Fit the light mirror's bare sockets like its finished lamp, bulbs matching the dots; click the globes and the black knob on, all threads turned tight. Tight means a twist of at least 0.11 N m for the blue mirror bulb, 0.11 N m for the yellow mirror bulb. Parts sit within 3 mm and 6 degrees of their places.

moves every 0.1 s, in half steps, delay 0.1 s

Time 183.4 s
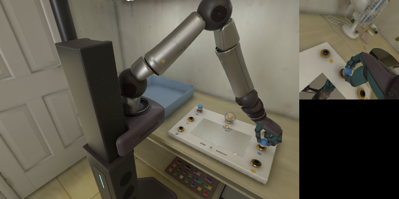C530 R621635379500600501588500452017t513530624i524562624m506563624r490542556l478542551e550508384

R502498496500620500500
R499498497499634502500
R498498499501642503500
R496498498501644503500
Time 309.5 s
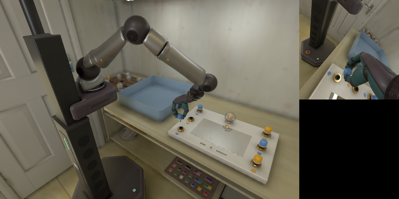C530 R536626417500600501423499564017t515530624i524561625m506563625r490543556l478542551e490519408

hold
R499510497
hold
hold
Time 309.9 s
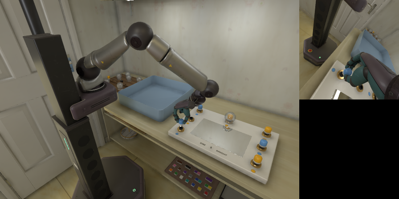C530 R537631415500600500422500562017t515530624i524561625m506563625r490543556l478542551e492524407

hold
hold
hold
R496500503
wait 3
R498500499
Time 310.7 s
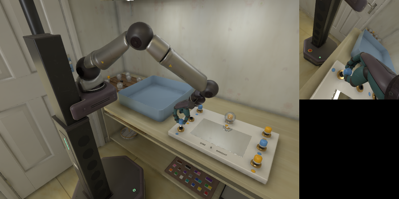C530 R536631415500600500422500562017t515530624i524561625m506563625r490543556l478542551e492524407

R499502497
R499506497
R499510497t500519494
R498514499
R498514499
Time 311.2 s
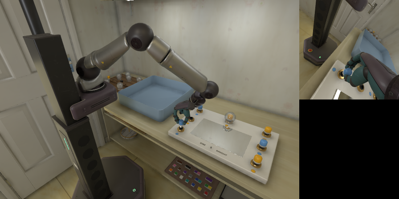C530 R537632415500600500422500562017t514530624i523561625m506563625r490543556l478542551e493525406

R497510501
hold
hold
hold
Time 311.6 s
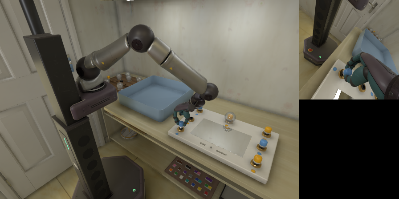C530 R537634415500600500422500562017t514529624i523560625m506563625r490543556l478542551e493526406

R499500502500504500500t502520493
R499502502500510500500
R498502504500530500500
R498502504500552500500
R498502504500584500500
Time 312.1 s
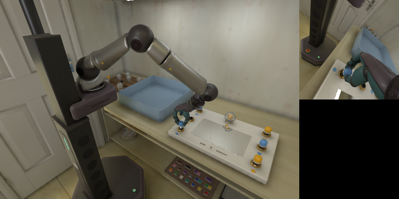C530 R537634415500600500428500569017t514529624i523560625m506563625r490543556l478542551e493526406

R498502504501612498500
R498502504501632498500
R500500504500642500500e434442466
R501500503500646500500
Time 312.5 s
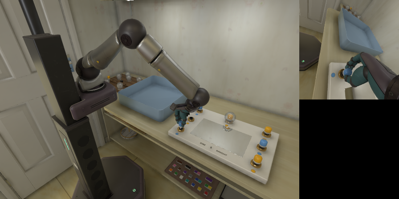C530 R536634416500600500488500599017t514529624i523560625m506562625r490543556l478542551e484519398

R501500503500646500500
R502500501501646498500
R502500501501644498500
R501502498500632500500
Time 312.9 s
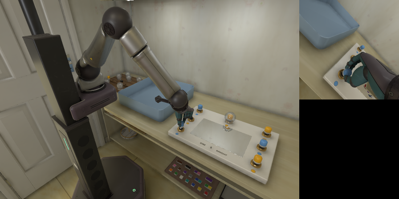C530 R537634416501600500554499584018t514528624i523559625m506561625r490543556l478542551e476512396

R498504499501616503500
R496504500500604504500e415568377
R495504497500606504500e423598371
R497500496499616502500t503522494e462586411
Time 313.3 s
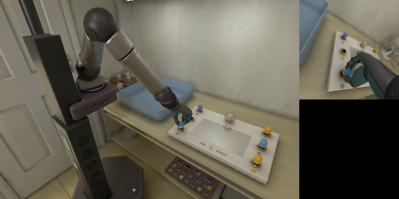C530 R537634416500600500594500534017t513528624i523559625m506562625r490543556l478542551e464512385

R499500497498630499500e521542482
R502500496499640497500t506520494e568514535
R502500496498644495500
R499500497497646496500
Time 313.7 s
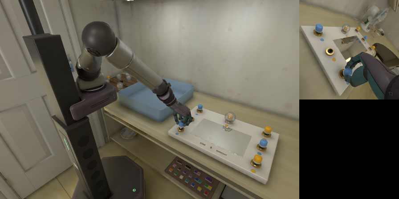C530 R537634416498600501594502466017t514529624i523560625m506563625r490543556l478542551e463521378

R499500497496646498500e599536561
R497502496497646501500
R496502498497646501500e584554551
R496502498499646502500
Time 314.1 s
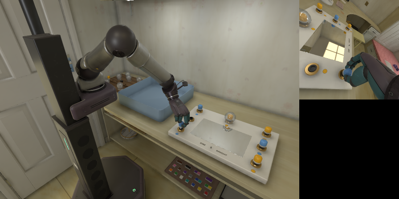C530 R538634415501600501532501405017t515529624i523560625m506562625r490543556l478542551e481526389

R496502500499646502500
R496502500499644502500e551564528
R496502500499644502500
R495502502499646502500
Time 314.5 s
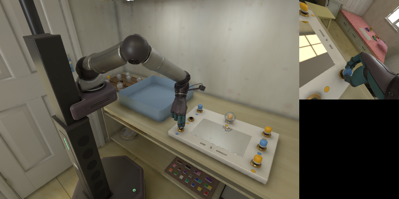C530 R538635415501600501464501407017t515529624i523560625m506562625r490543556l478542551e488533393

R495502502501646503500
R495502502501646503500
R495502502501646503500t502521493i498490496e495552472
R495502502502646501500
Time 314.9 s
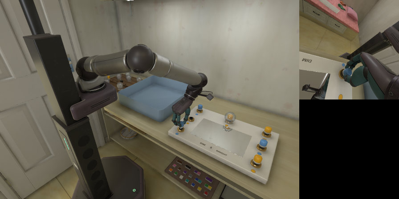C530 R537635415501600500408501460017t515529624i523560625m506562625r490543556l478542551e492542394

R496502503502646501500
R496502503502646501500
R496502503502646501500
R498500504502644501500
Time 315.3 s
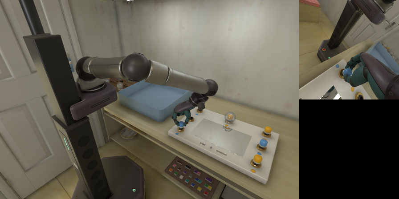C530 R537635415501600500411501546017t515529624i523560625m506562625r490543556l478542551e486547384

R499500502502614501500
R499500502502572501500
hold
hold
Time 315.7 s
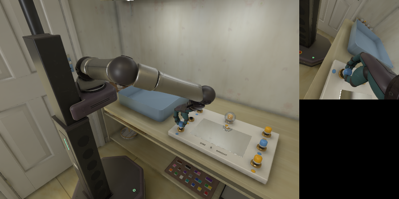C530 R536635415500600500443500582017t515529624i523560625m506562625r490543556l478542551e478546376

hold
R499500502500502500500
hold
Rt501519494i499491497m500492497
Rt500508498i500496499m500496499
R502498501500498500500t500499500i500501500m500501500
R502498501500490500500t500497500i499503500m500502500
